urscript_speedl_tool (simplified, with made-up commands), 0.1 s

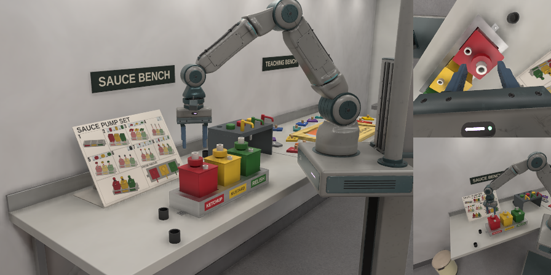R -44 341 1247, 0 100 0, -99 0 -12, 55. Base. Camera 564, 0 25 97, 100 1 0

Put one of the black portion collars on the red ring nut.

speedl(in_tool([0.129, 0.162, 0.100, 0.06, -0.05, -0.11]), a=5)
rq_move(127)
set_base([0.000, 0.000, 0.00])
